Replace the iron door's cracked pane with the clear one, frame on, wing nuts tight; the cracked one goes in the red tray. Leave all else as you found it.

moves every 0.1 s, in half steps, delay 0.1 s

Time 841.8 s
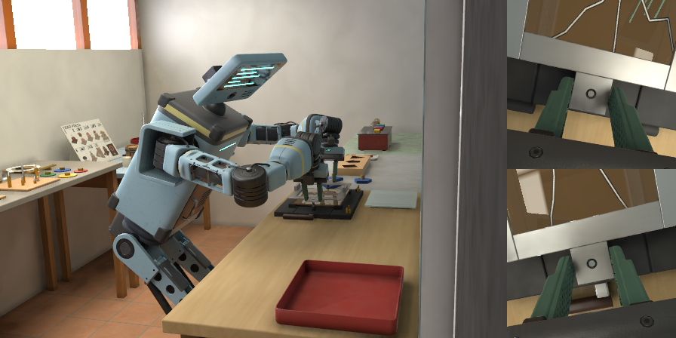C512 R546623714510594533596500471036e494591636 L568621779489594468405500531036e535588862

R500468498 L500468498e504482499
L498484500
R500496500
hold
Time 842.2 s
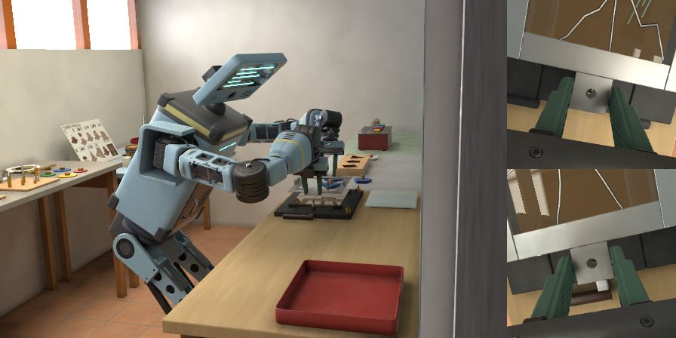C512 R546619714510594533596500471036e495589636 L567617779489594468405500530036e536586862

L500498500
R495498485 L495498485
R487498458 L487498458
R477498429 L479498429
R471498408 L473498408
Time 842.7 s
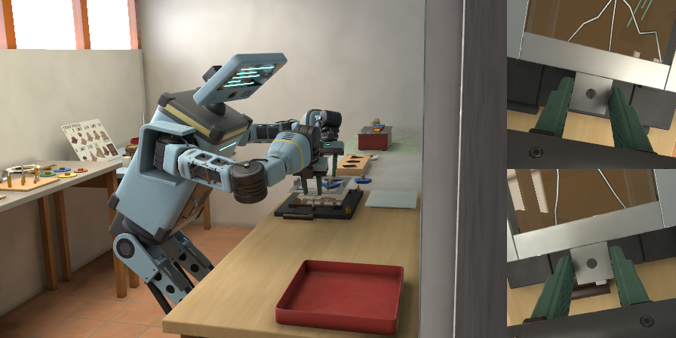C512 R544619708510594533596500471036e489589630 L566617774489594468405500530036e539587856

R469498398 L469498398498502500500
R466498397 L468498396
R467498399e420490447 L468498396e538500418
R466498397 L468498396
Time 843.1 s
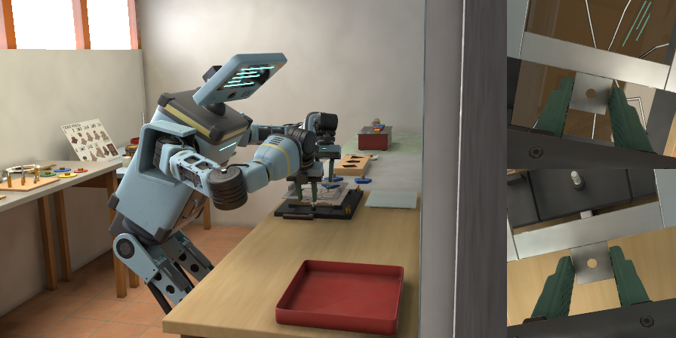C512 R537619686510594533596500471036e472589618 L559617752489594468405499531036e548588839

R468498396 L468496396
R468498396 L470496396498502498500
R468500396498500500500 L470498396
R467498399 L470498396
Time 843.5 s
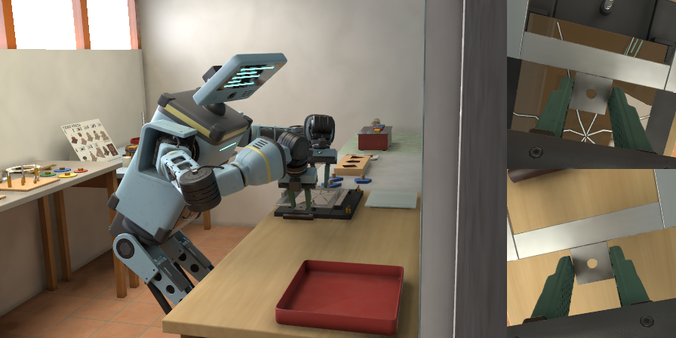C512 R530618663510594534596500471036e455587610 L552617729489594468405500531036e553588818

R467498399498500500500 L468498396
R468498396 L468498396
R468500396 L470498396
R469500398498502500500e449482492 L471496398
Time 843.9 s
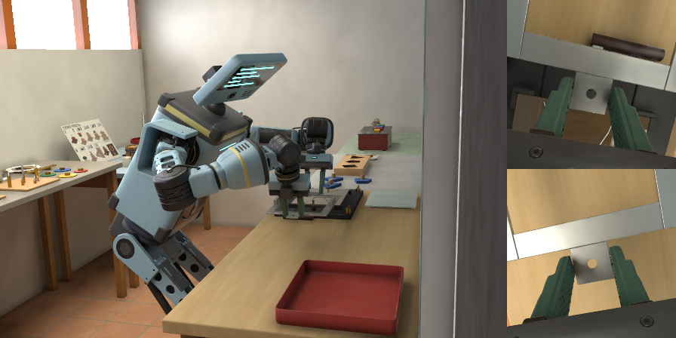C512 R523618641510594534596500471036e441585607 L545617706489594468405500531036e552587796

R469504398e456482495 L471500398498502498500
R469510400 L471508400
R475534419 L477532421
R486566454 L487564456
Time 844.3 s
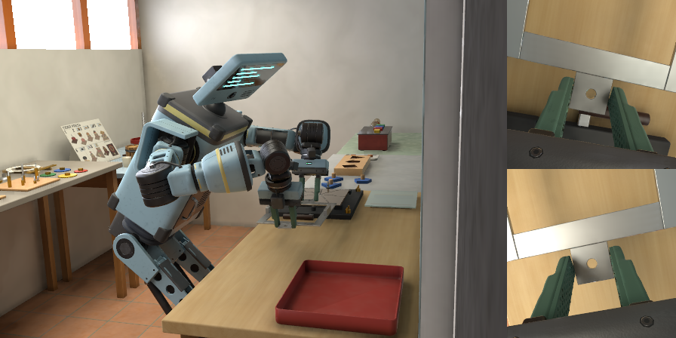C512 R516620619511594533595500470036e433582607 L538619685489594468405500532036e546586776

R496576482 L495574485
R499558496 L500558498
R500538500 L500538502
R498530500 L499530504
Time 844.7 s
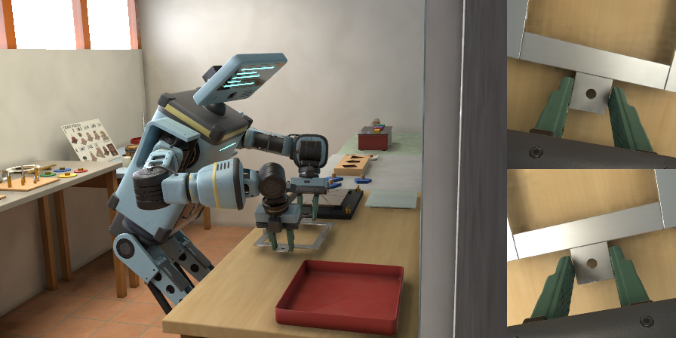C512 R515634615511594533595500470036e432585607 L537633681489594467405500532036e545593775

R500520500 L498520502
R500508500
L500506502
hold
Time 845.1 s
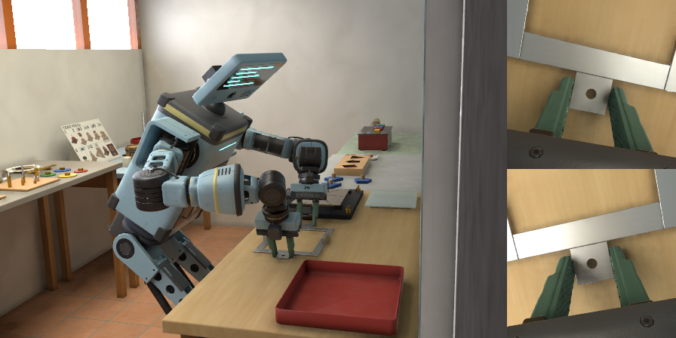C512 R515637615510594533595500470036e432585607 L536636681489594467405500532036e545594776

hold
R500498500 L500498500500502500500
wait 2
R500498500
R500500500500500500512 L500500500500500500512
hold
